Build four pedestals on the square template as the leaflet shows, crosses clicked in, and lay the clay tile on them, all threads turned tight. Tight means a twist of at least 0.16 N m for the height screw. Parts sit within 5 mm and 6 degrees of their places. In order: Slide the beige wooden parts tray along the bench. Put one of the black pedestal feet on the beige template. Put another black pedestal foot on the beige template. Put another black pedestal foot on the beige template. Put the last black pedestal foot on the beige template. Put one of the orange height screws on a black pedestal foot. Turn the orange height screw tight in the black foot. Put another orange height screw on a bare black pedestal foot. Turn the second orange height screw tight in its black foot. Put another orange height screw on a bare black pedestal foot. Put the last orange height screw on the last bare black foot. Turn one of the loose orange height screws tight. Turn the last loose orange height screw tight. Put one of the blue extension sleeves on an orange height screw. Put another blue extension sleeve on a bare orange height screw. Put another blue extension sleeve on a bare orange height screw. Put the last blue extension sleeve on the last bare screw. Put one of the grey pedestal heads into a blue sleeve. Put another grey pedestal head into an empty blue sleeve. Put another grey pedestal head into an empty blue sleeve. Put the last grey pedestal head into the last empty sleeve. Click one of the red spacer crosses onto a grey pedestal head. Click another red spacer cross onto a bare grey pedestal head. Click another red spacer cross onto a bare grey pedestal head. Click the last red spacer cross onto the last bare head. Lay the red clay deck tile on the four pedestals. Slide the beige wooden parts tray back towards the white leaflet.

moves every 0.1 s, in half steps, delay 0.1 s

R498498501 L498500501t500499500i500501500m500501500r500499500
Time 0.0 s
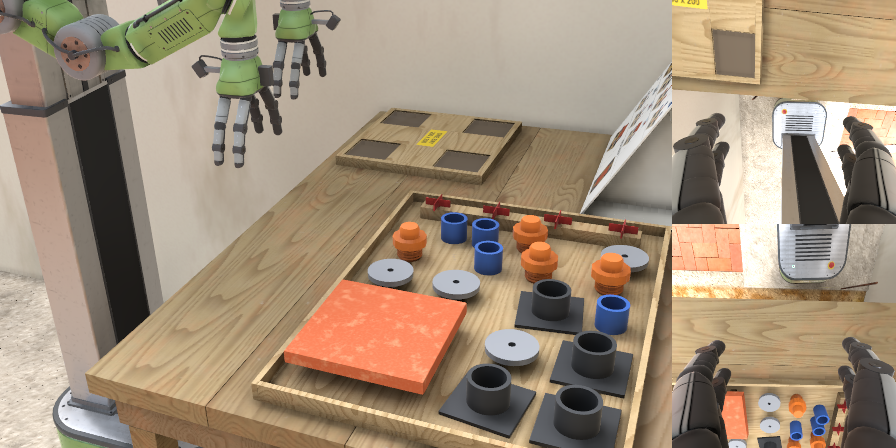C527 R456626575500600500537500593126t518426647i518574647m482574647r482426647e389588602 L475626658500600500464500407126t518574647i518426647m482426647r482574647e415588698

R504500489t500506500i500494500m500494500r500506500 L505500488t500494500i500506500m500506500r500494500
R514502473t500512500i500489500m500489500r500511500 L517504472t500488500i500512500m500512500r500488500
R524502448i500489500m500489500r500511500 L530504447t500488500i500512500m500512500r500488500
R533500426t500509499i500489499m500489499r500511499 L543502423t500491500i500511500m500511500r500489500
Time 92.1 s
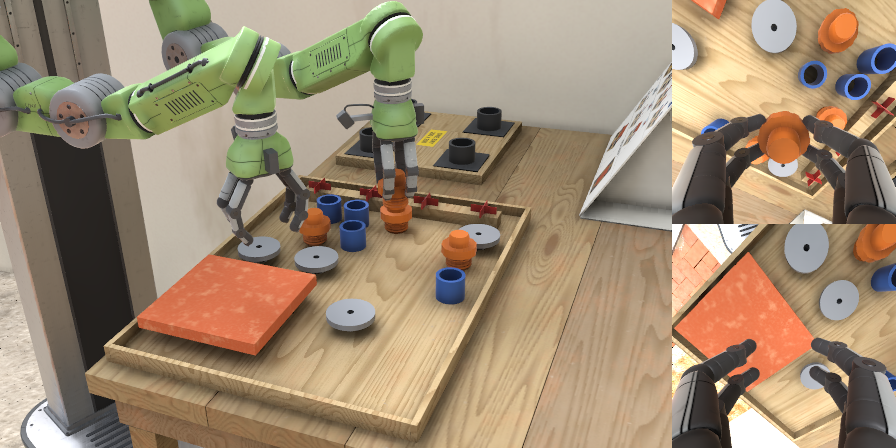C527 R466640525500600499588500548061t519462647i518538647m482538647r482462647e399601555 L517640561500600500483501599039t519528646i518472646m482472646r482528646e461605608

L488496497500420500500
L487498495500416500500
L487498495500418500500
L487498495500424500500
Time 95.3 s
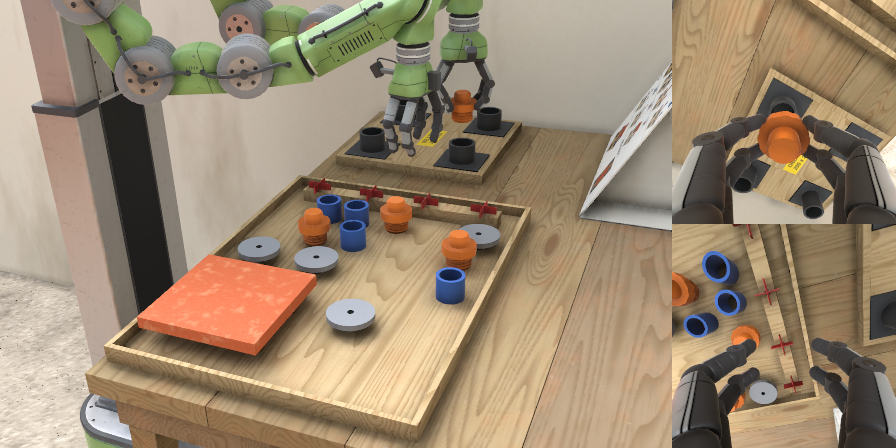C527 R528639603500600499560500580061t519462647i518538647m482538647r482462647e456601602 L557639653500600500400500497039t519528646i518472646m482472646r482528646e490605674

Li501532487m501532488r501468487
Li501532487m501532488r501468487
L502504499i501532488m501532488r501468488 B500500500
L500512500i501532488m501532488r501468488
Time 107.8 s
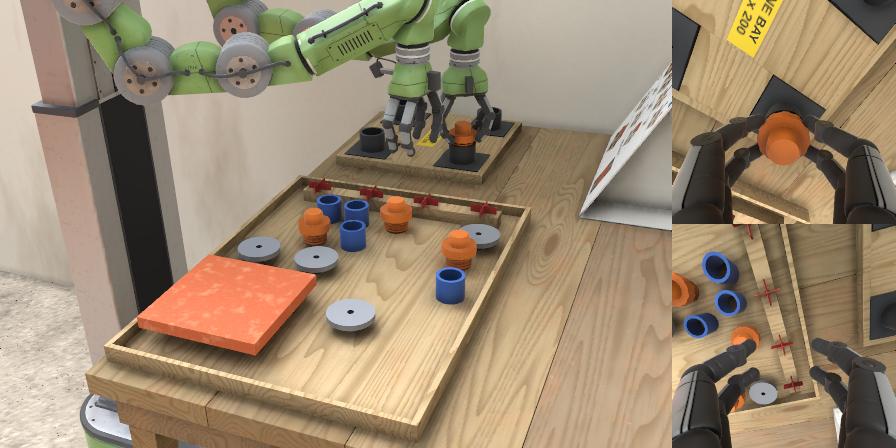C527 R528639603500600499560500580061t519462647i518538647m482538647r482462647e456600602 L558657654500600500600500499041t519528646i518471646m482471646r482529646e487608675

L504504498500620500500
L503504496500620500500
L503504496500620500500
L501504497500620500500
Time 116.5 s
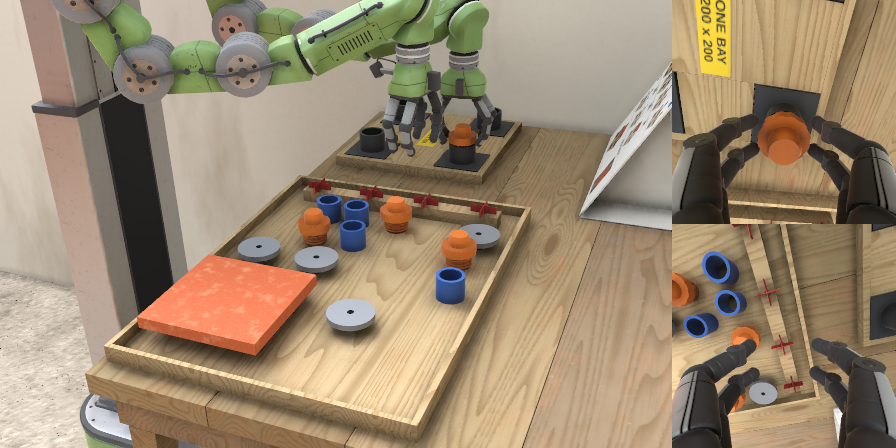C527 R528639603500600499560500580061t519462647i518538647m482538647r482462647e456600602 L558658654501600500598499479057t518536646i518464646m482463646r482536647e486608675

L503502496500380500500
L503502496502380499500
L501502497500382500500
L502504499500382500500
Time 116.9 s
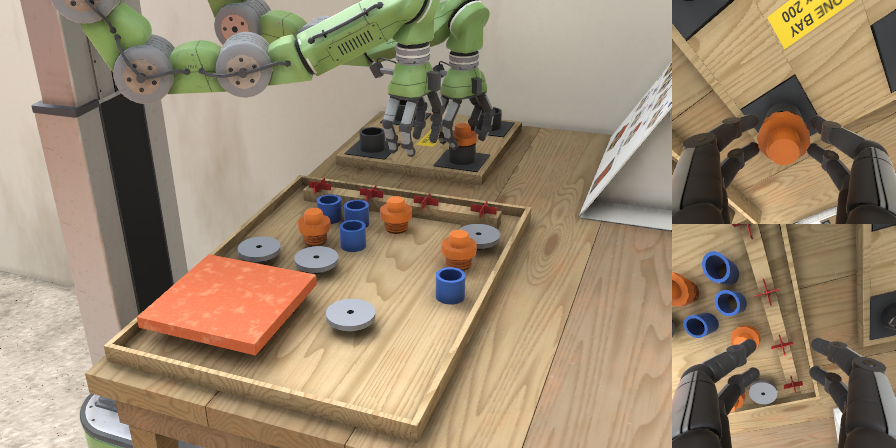C527 R528639603500600499560500580061t519462647i518538647m482538647r482462647e456600602 L558658654500600500579500561057t518536646i518464646m482463646r482536647e487612675

L504504498500380500500
L504504498500380500500
L501502497498380501500
L501502497498380501500
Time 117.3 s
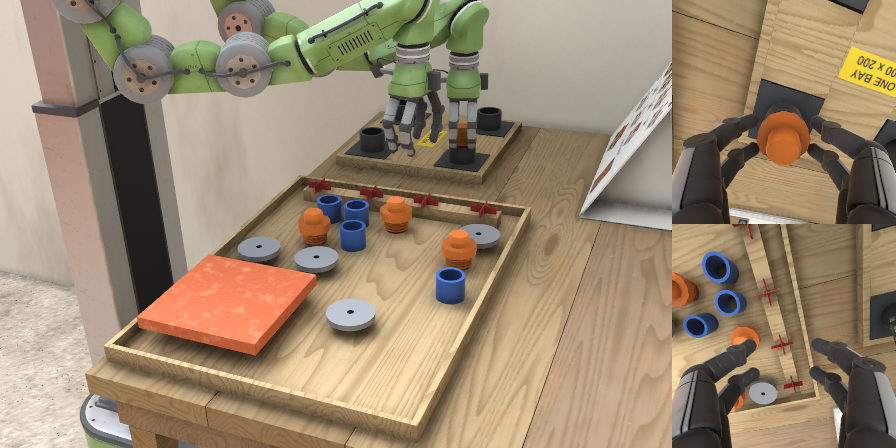C527 R528639603500600499560500580061t519462647i518538647m482538647r482462647e456600602 L558658654501600500506500600057t518536646i518464646m482463646r482536647e488615675

L502502499501380502500
L504502498501380502500
L504504498500380500500
L502504499500380500500t500496500i500505500m500505500r500495500
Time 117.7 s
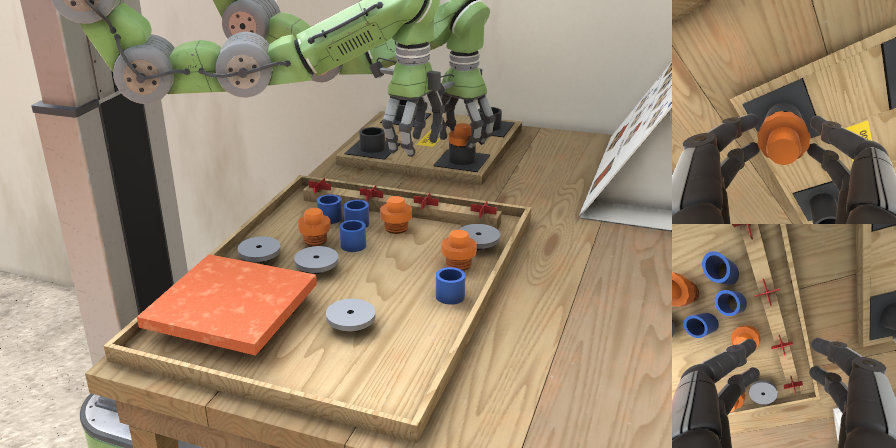C527 R528639603500600499560500580061t519462647i518538647m482538647r482462647e456600602 L558658654500600500428500569057t518536646i518464646m482463646r482536647e489618674

L501504497500382500500
L502502499500408500500t500496500r500495500
L504502498500452500500t500496500i500505500m500505500r500495500
Lt500496500i500505500m500504500r500495500
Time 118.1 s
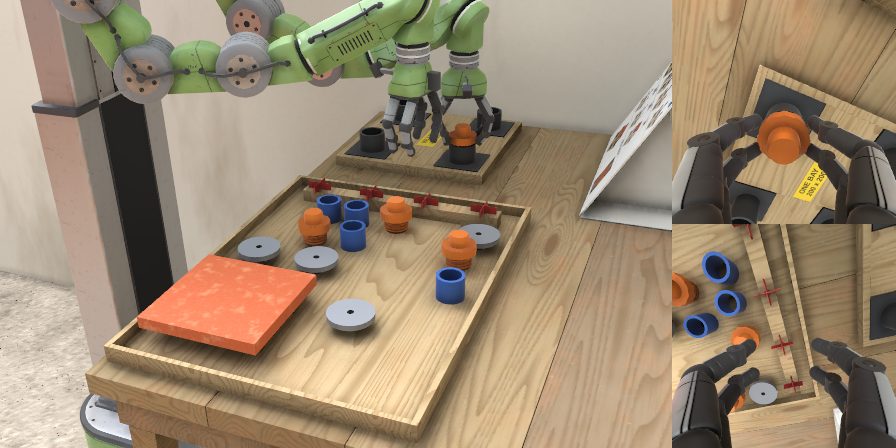C527 R528639603500600499560500580061t519462647i518538647m482538647r482462647e456600602 L558658654500600500400500503049t518533646i518468646m482468646r482532647e489620674

Lt500496500i500500501m500505500r500495500
Lt500501500i500501500m500500501r500499500
L501504497500526500500t500497500i500507499m500506499r500493499
L501506497500572500500t500493499i500514497m500512497r500488497
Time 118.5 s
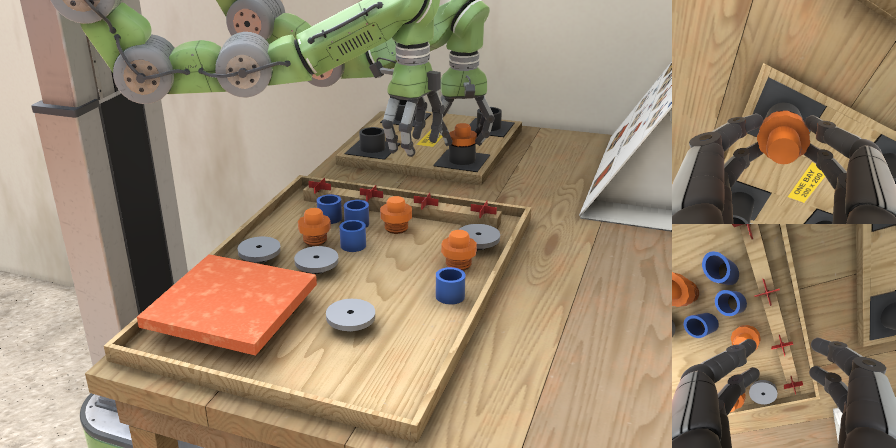C527 R528639603500600499560500580061t519462647i518538647m482538647r482462647e456600602 L558658654500600500400500503047t518531646i518469647m482469647r482530647e489621674

L501506497500606500500t500489498i500517496m500516496r500484496
L501506497500618500500
L501506497500620500500r500485496
L501506497500620500500
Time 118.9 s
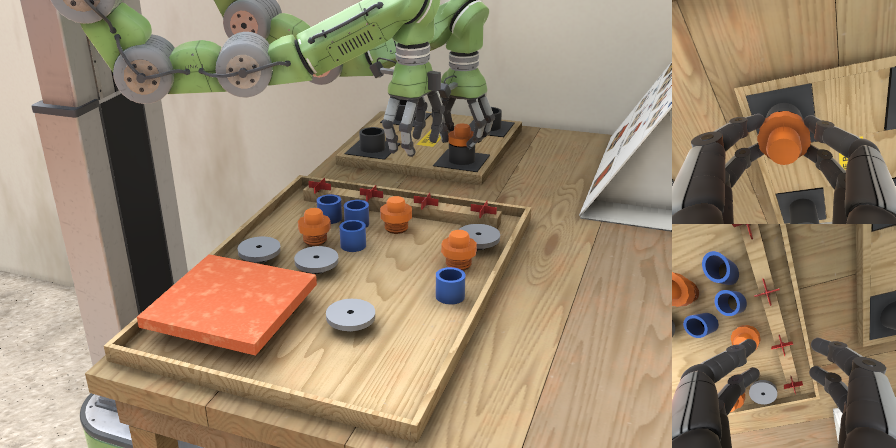C527 R528639603500600499560500580061t519462647i518538647m482538647r482462647e456600602 L558658654500600500428500570042t518529646i518471647m482472646r482529647e489619675

L502506499500620500500
L504506498502620499500
L504506498502620499500
L502504499500620500500
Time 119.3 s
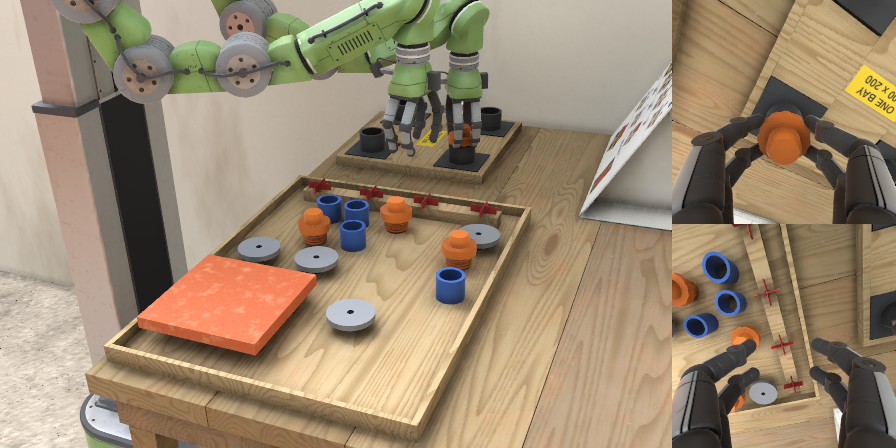C527 R528639603500600499560500580061t519462647i518538647m482538647r482462647e456600602 L558659654500600500506500600042t519529646i518471646m482472646r482529646e488617675

L502504499500620500500
L504506498500620500500
L504506498502620499500
L504504498500620500500
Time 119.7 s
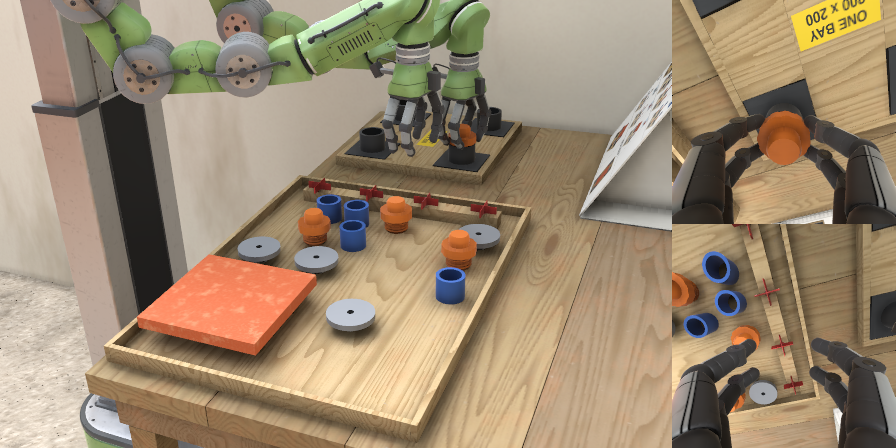C527 R528639603500600499560500580061t519462647i518538647m482538647r482462647e456600602 L558659654500600500580500560042t519529646i518471646m482472646r482529646e487614675

L504504498500620500500
L504506498500620500500
L504504498500620500500
L504504498500620500500
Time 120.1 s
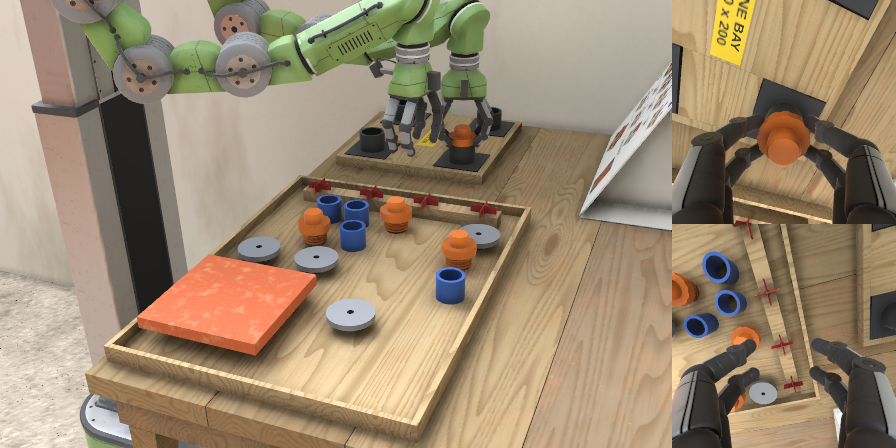C527 R528639603500600499560500580061t519462647i518538647m482538647r482462647e456600602 L558659654500600500598500478042t519529646i518471646m482472646r482528646e487611675

L505506497499620498500
L503504496499620498500
L503504496500620500500
L503506496500620500500
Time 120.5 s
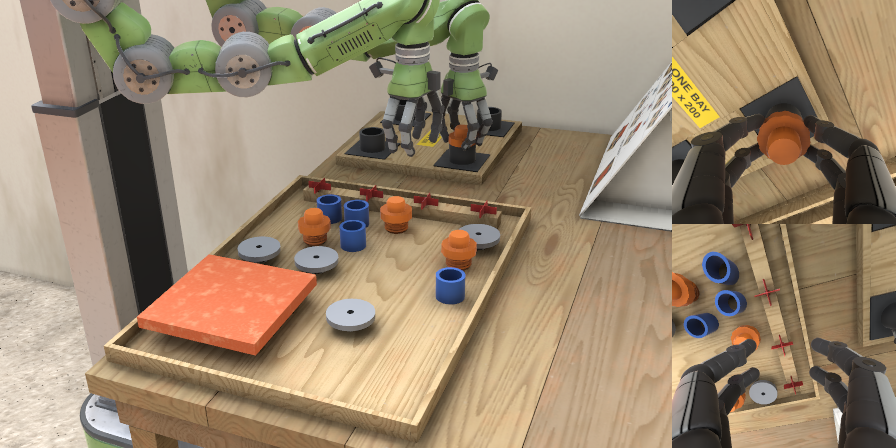C527 R528639603500600499560500580061t519462647i518538647m482538647r482462647e456600602 L558659654500600500547500412042t519529646i518471646m482472646r482528646e486607675

L503504496500594500500
L503504496500550500500
hold
hold
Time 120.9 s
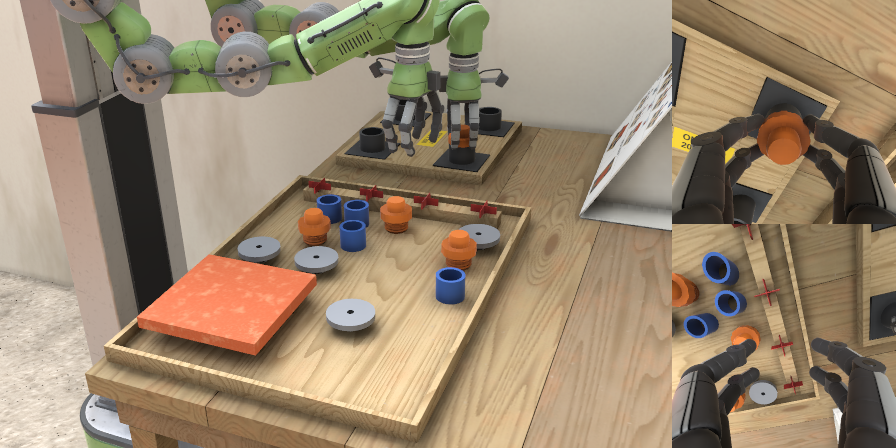C527 R528639603500600499560500580061t519462647i518538647m482538647r482462647e456600602 L558659654500600500496500400042t519528646i518471647m482472646r482528646e486605675

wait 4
Lt499496499i500508498m500507498r500493498
L505502496t501500500i500501500m500501500r500499500
Lt500501500i500499500m500499500r500501500
Lt500502500i500499500m500499500r500502500
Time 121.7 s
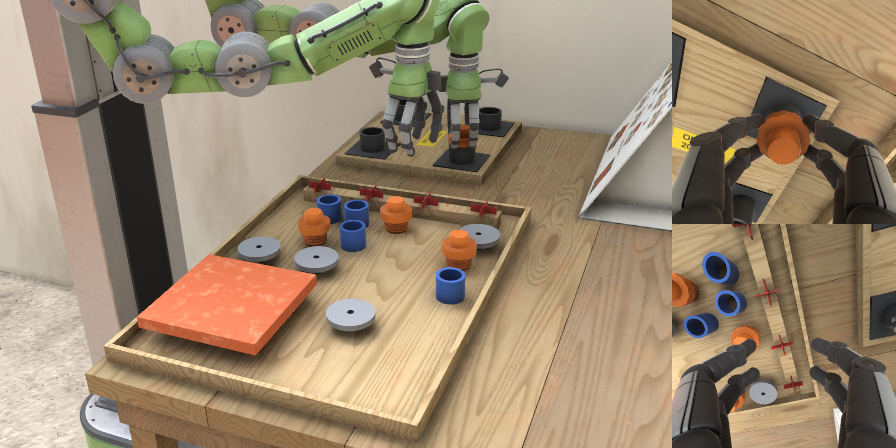C527 R528639603500600499560500580061t519462647i518538647m482538647r482462647e456600602 L558659654500600500496500400044t520529646i518469647m482471646r482529646e486605675

Lt499503500i500499500m500498500r500502500
Lt500503500i500498500m500498500r500503500
L504500498t499509500i500492500m500491500r500508500
L504494498i500493500m500490500r500508500
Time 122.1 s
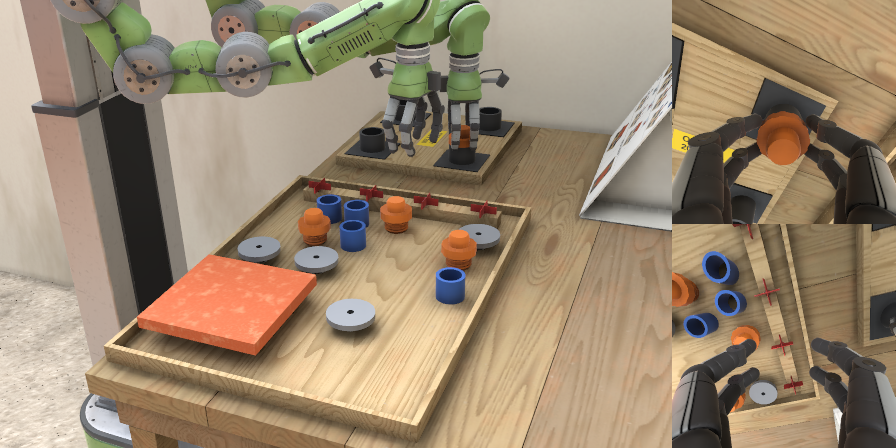C527 R528639603500600499560500580061t519462647i518538647m482538647r482462647e456600602 L558659653500600500495500400049t520532646i518467647m482468646r482531646e486605675

L502484499t499506500m500492500
L502474499m500498500
L501460497
R502504495 L502448495500496500500
